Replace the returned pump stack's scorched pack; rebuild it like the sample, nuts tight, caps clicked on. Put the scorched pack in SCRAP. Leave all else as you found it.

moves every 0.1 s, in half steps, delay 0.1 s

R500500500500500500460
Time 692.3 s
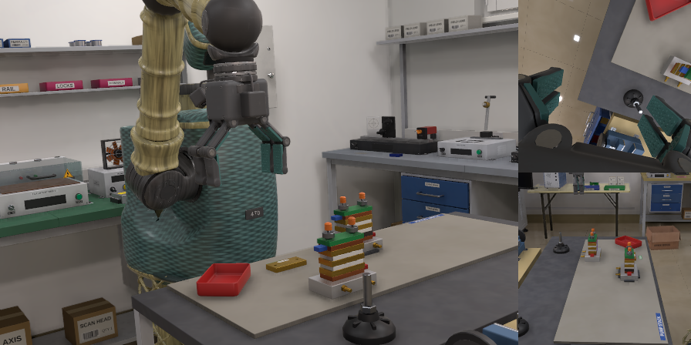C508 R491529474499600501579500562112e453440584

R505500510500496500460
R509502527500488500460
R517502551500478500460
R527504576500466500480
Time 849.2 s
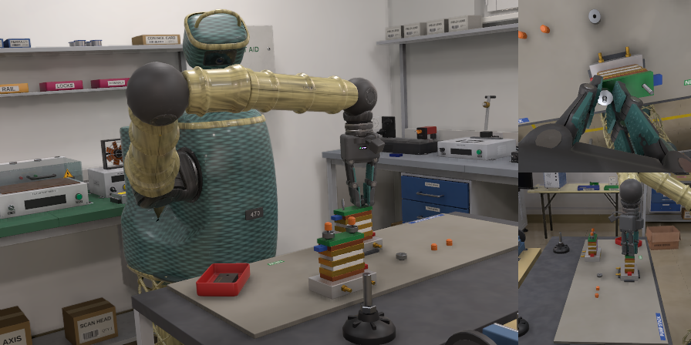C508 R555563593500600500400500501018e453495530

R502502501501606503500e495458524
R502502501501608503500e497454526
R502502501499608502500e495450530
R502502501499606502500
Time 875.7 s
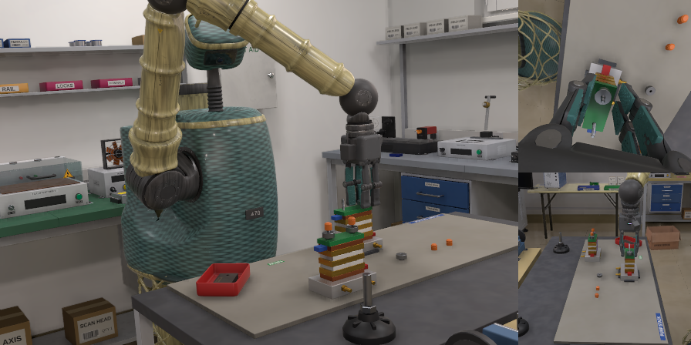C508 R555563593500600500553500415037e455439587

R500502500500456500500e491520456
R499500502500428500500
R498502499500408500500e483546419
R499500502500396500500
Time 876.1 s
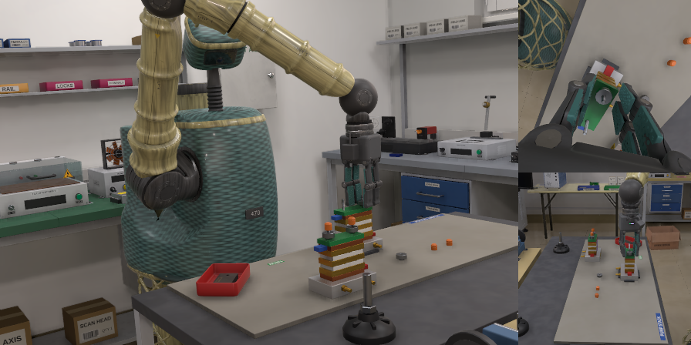C508 R555563592500600500577500436037e453443579

R500500500500394500500e486558416
R502500501500394500500
R502502501500394500500e496560426
R501502503500394500500
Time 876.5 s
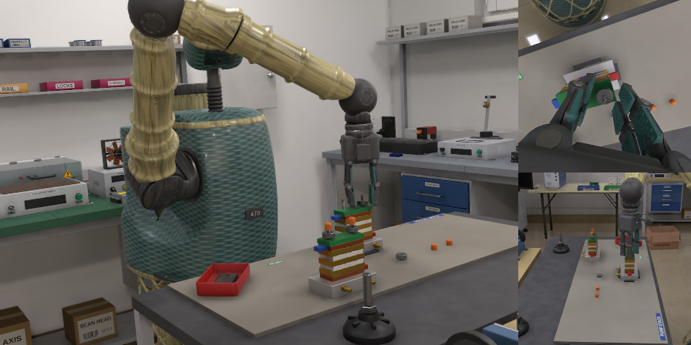C508 R555563592500600500599500510037e451455561

R500502500500394500500e497560439
R499500502500394500500
R500500500500394500500e500560449
R499500502500392500500
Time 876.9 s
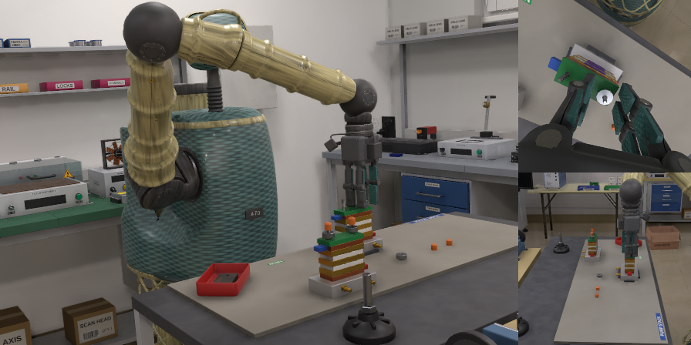C508 R555563592500600500561500579037e450467548

R500500500500394500500e503558456
R500500500500394500500
R500502500500394500500e505554463
R501500503500394500500
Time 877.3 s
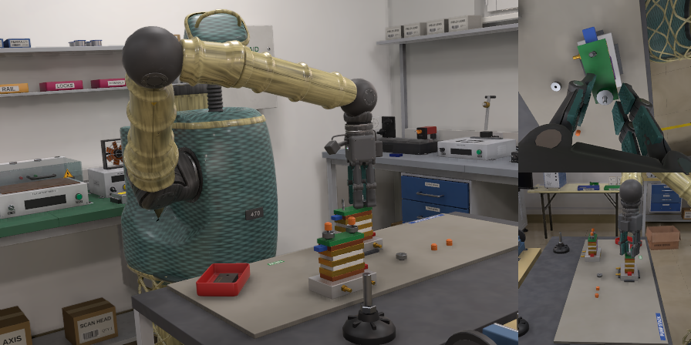C508 R555563592500600500484500599037e451480538

R501500503500394500500e509550469
R500500500500392500500
R500502500500392500500e507550475
R499500502500394500500
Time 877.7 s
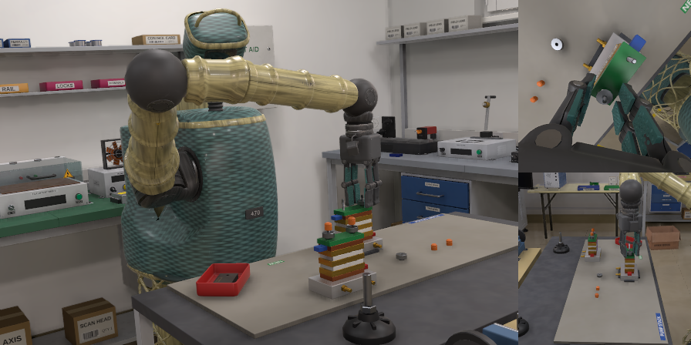C508 R555563592500600500417500556037e452491532

R499500502500394500500e506548477
R502500501501394498500
R500502500500394500500e511544483
R500500500500392500500
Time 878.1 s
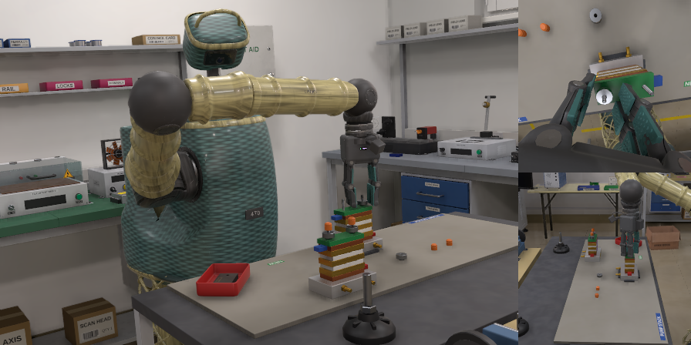C508 R555563592500600500402500479037e454501527

R501500503500392500500e510542485
R499500502500394500500
R500502500500394500500e511544487
R500500500501406498500
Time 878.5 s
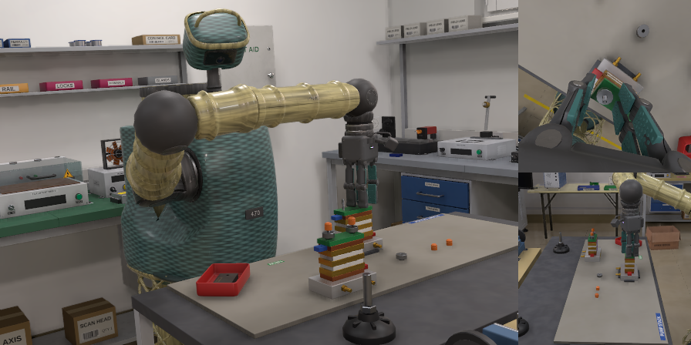C508 R555563592500600500448500414037e456509524

R500502500500428500500
R501500503500454500500e506516496
R501500503500480500500
hold
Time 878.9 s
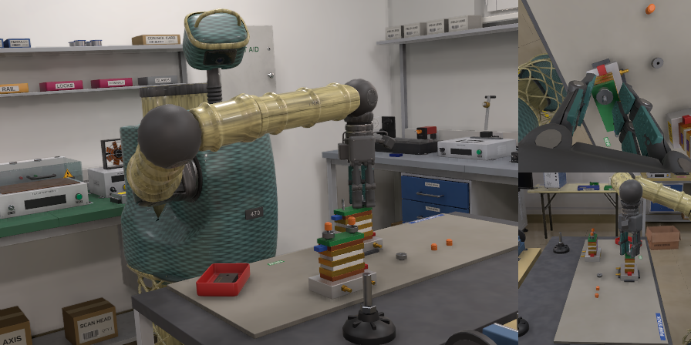C508 R555563593500600500502500400037e458516522

hold
hold
hold
R500500500500500500463
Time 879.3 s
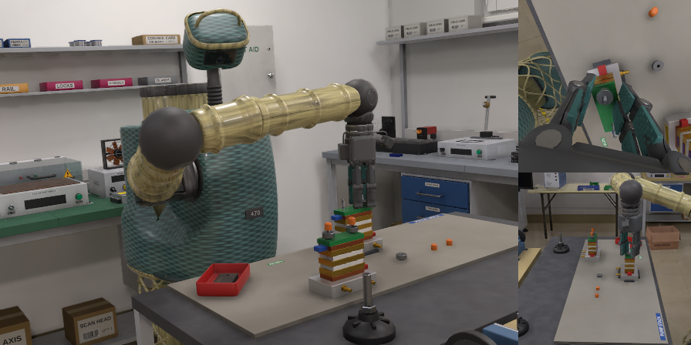C508 R555563592500600500504500400037e458516522

hold
hold
hold
R500498500500504500500
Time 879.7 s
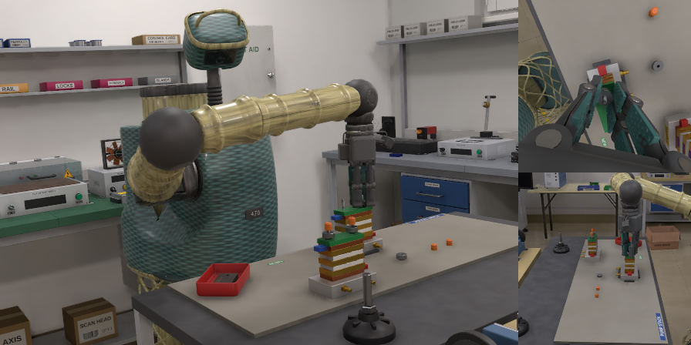C508 R555563592500600500504500400018e458516522

R500498500500528500500
R500498500500556500500e495478507
R500498500499580502500e493474506
R500498500499596502500e494466511
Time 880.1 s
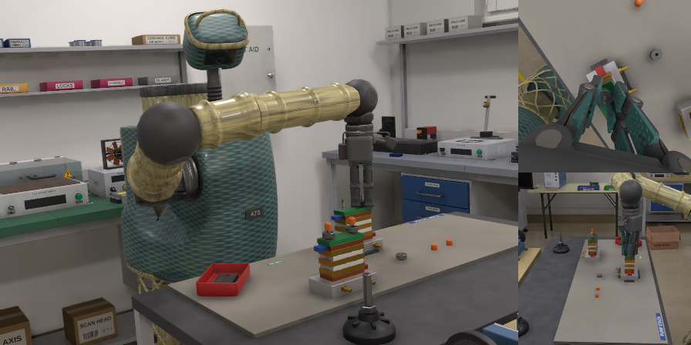C508 R555563592500600500474500403018e457514523

R500498500499602502500e491462512
R500498500499602502500e491460514
R500498500499602502500e491460514
R500498500499602502500
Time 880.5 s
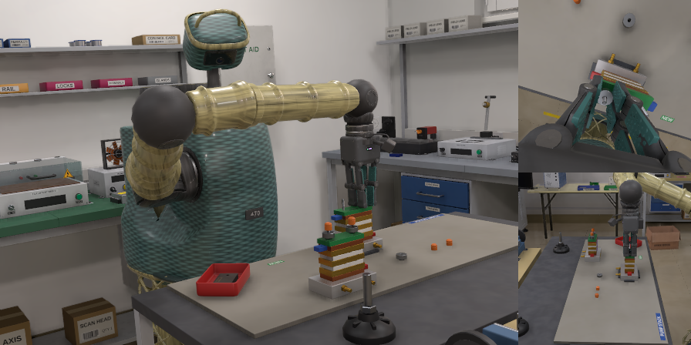C508 R555563593500600500415500448018e455506525

R500498500499604502500e492458516
R500498500500604500500
R500498500500602500500e491458518
R500498500500604500500
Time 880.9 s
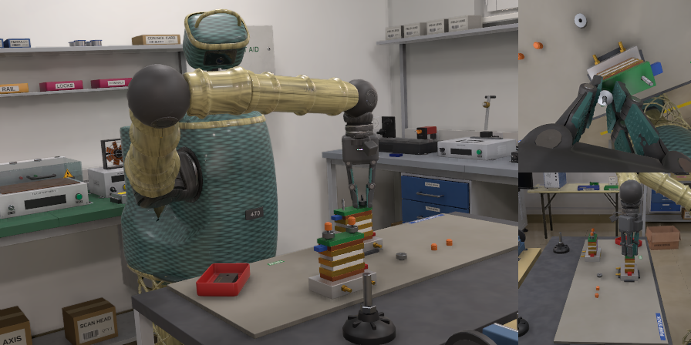C508 R555563593500600500403500523018e453497529

R500498500502604501500e492456523
R500498500502604501500e494458523
R500498500502604501500e495456526
R500498500500604500500e493452530
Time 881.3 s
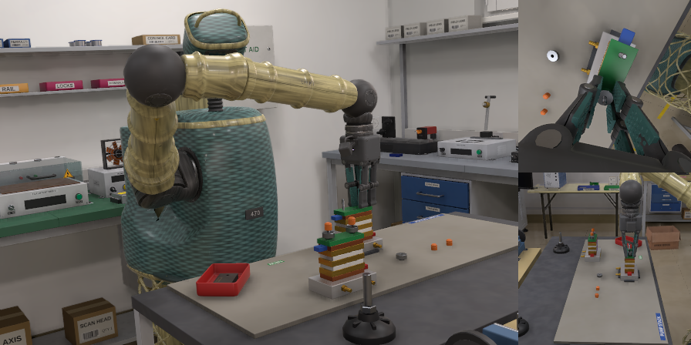C508 R555563593500600500447500585018e452487534

R500498500502604501500
R500498500502604501500e494450534
R500498500500604500500e496452535
R500498500500604500500
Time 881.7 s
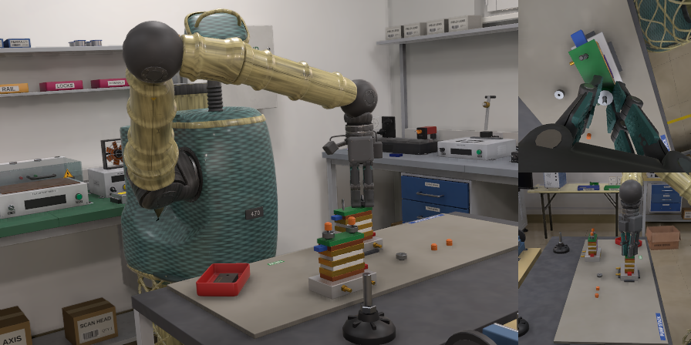C508 R555564593500600500522500598018e451476541

R500498500500606500500e496446545
R500498500500602500500
R500498500500584500500e500456540
R500498500500560500500
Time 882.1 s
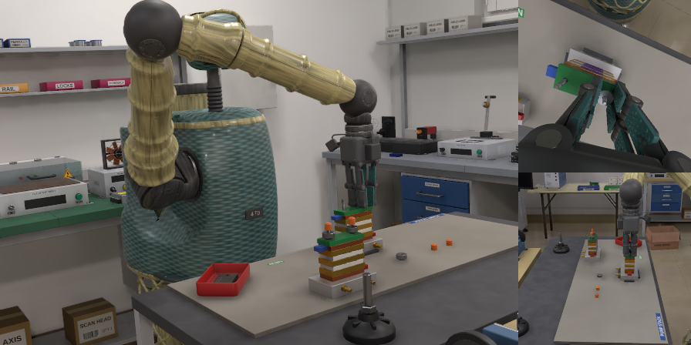C508 R555564593500600500583500556018e450465550

R501498498500534500500
hold
hold
R501498498500518500500
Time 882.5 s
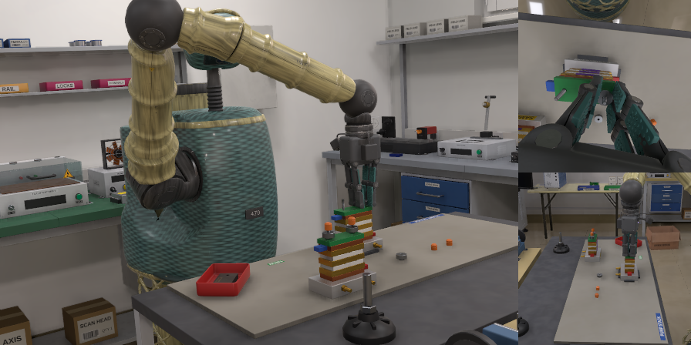C508 R555564593500600499592500538018e450460555

R501498498500534500500e498486516
R501498498502536501500
R501498498502530501500
R500498500500518500500
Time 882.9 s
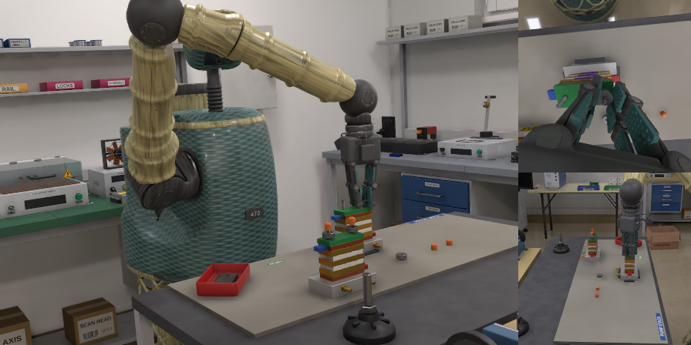C508 R555564593500600500598500518018e451458558

R500498500500508500500
hold
hold
R501498498500518500500
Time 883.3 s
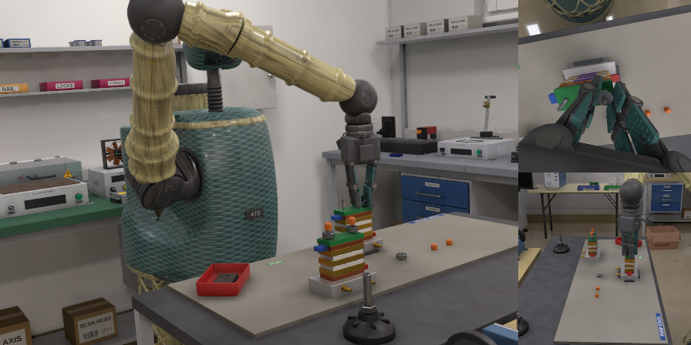C508 R555564593500600499599500513018e451456559

R501498498500534500500e500484517
R501498498500536500500
R501498498501532498500
R500498500501520498500
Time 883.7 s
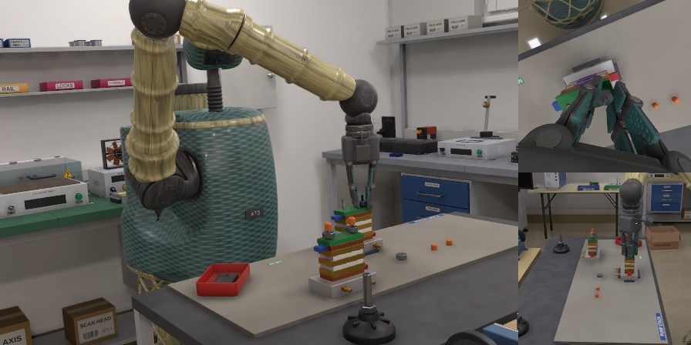C508 R555564593500600499600500492018e451453563

hold
hold
R501498498501502498524
hold
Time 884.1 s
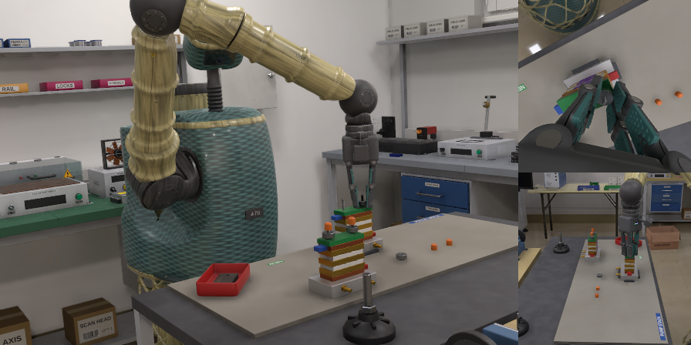C508 R555564593500600499599500487018e451452565

hold
hold
hold
hold
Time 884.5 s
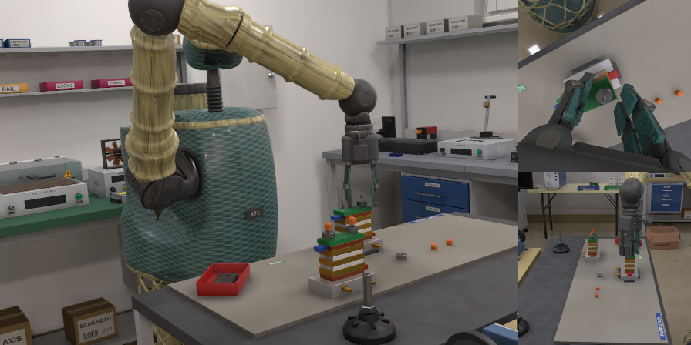C508 R555563592501600500599499486042e451452564

hold
hold
R499500502500500500460
R499500502499500502460
R500498500500500500460
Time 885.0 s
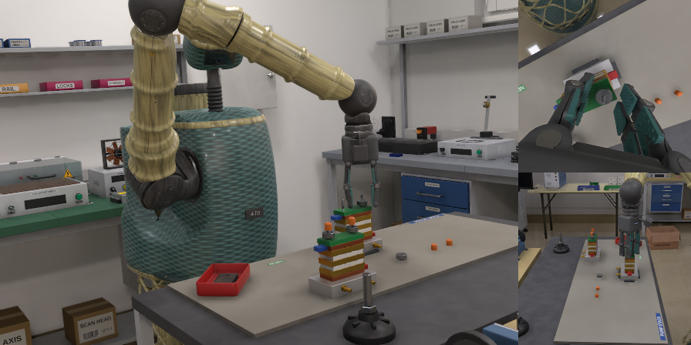C508 R555563593500600500599500486036e451452564

R502498501500500500473
hold
hold
R502498501500514500500
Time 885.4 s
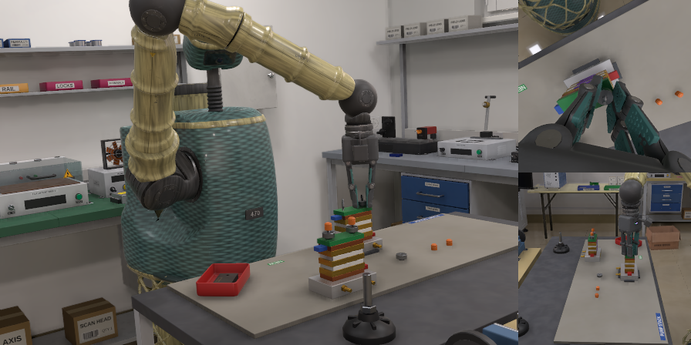C508 R555564593500600500599500487018e451452565

R503498499500536500500e503484520
R503498499500560500500
R503498499500578500500e508460558
R502498501500578500500
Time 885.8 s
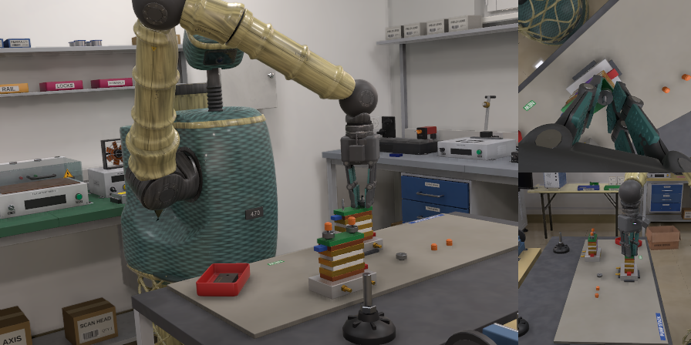C508 R555564592500600500591500458019e452449569

R502498501500562500500e506470551
R502498501501542498500
R500496500501524498500
hold
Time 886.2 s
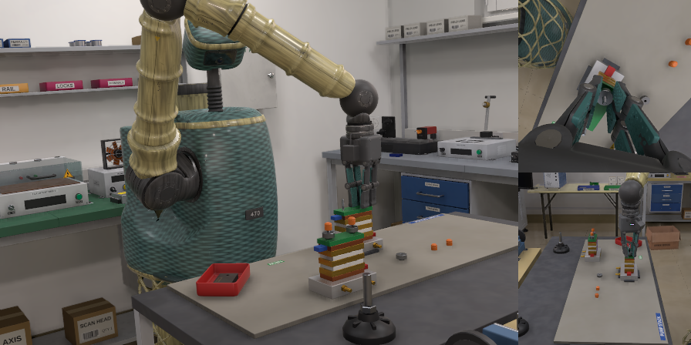C508 R555564593499600499571500429019e454443579

hold
hold
R502496501501510498523
hold
hold
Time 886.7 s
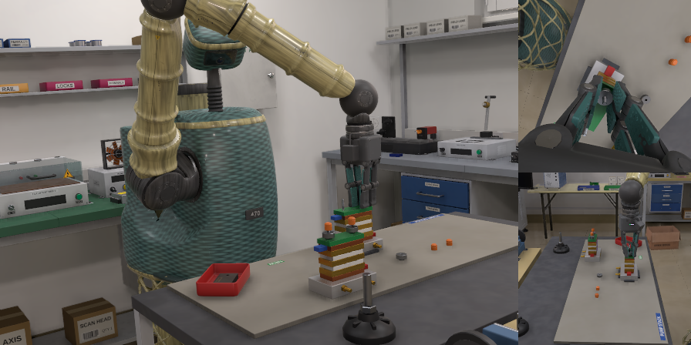C508 R555564593499600499570500429019e454443580

hold
hold
hold
hold
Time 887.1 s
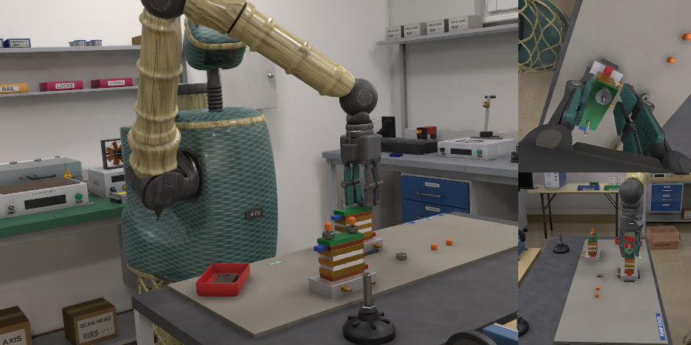C508 R555563593500600500567500426042e454442580

R500502500
hold
R500496500
R500482500
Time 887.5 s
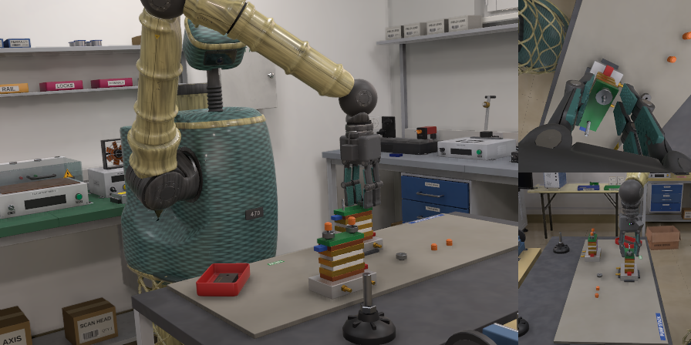C508 R555563593500600500567500426042e454442580

R500466500500494500500e483498494
R505458493500472500500e478510473
R511462481500448500500e482526451
R520480469500422500500e493548427
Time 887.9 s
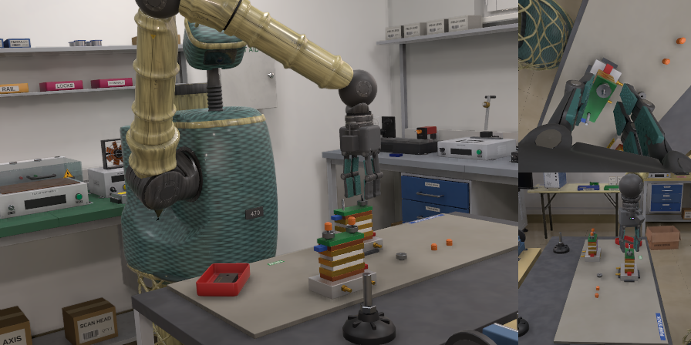C508 R555557592500600500574500432042e450442578

R525496460500406500500e503564412
R527510457500398500500e509570412
R527516457500398500500e513572419
R525522460500398500500e516574427
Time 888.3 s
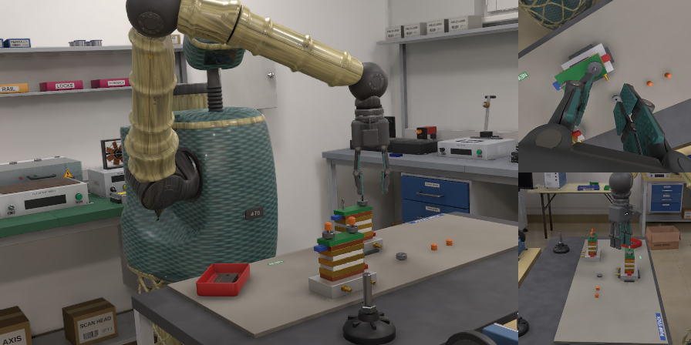C508 R560555584500600500600500493042e450455561

R525526462498398499500e516574433
R523532466499398497500e517572438
R523536468501398498500e516570444
R519540471500396500500e516570451
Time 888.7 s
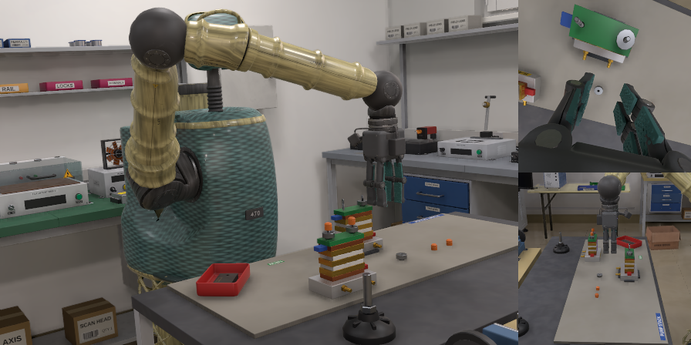C508 R566561575500600500576500565042e453471545

R516542474498398499500e514570456
R512546479498398499500e513568460
R511548483499398497500e511564464
R509548488501402498500e510562467
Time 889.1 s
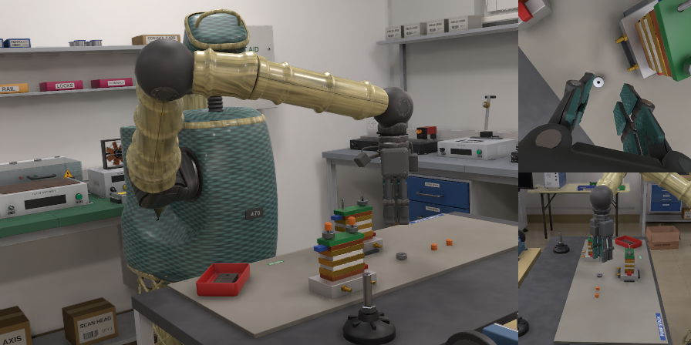C508 R569570569500600500508500600042e457487535

R505548491500410500500e510556474
R504542495498440499500e509540482
R503536499498472499500
R500520500500490500500
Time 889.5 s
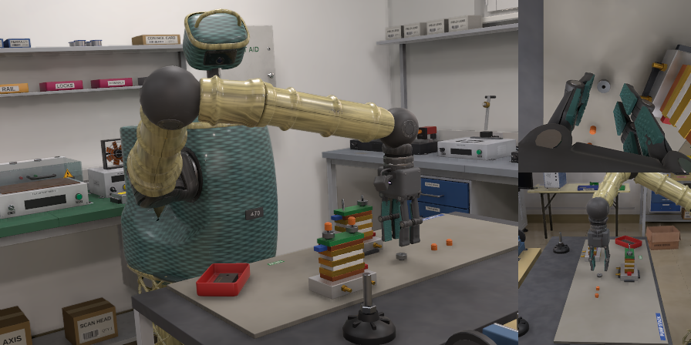C508 R571580567500600500448500585042e459498529

hold
hold
hold
R500512500
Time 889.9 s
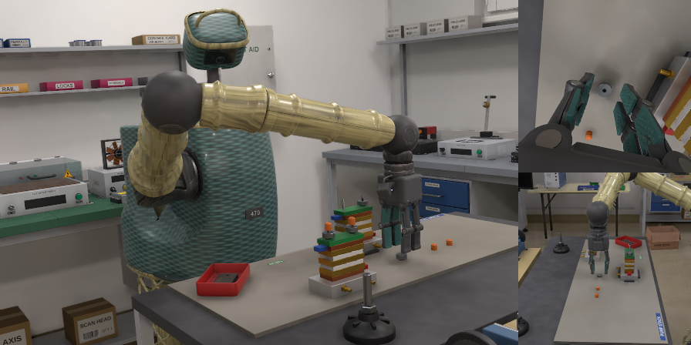C508 R571583567500600500444500583042e460500529

R501526498
R500528500
R500522500
R499512502
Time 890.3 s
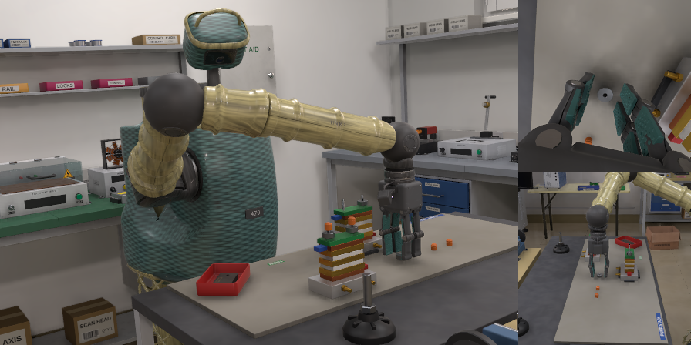C508 R571587566500600500444500583042e460501528

hold
hold
hold
R500500500500500500460
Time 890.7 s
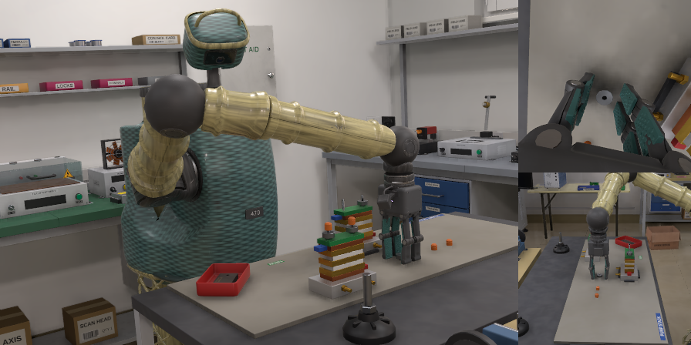C508 R571589567500600500444500583042e461502528

R500500500500500500460
R500498500500500500463
Re499508497
R502500501
